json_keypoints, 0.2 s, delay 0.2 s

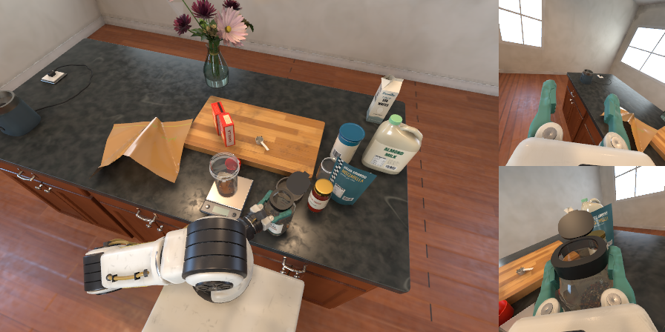R -5 -457 178, -55 -84 0, -84 55 0, 72. L 547 -22 479, 91 -42 -2, -42 -91 -1, 72. Camera -34 -69 914, 18 -55 -81, -95 -32 0
{"right": {"points": [60.9, -356.4, 178.3, 33.9, -482.0, 178.3, -43.2, -431.8, 178.7]}, "left": {"points": [438.5, 28.6, 482.1, 527.6, -63.9, 479.0, 566.6, 19.4, 479.5]}}

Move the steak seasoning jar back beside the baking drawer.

{"right": {"points": [63.1, -352.2, 177.1, 36.0, -477.8, 177.3, -41.0, -427.6, 177.7]}, "left": {"points": [438.7, 29.1, 482.1, 527.8, -63.4, 479.0, 566.8, 19.9, 479.6]}}
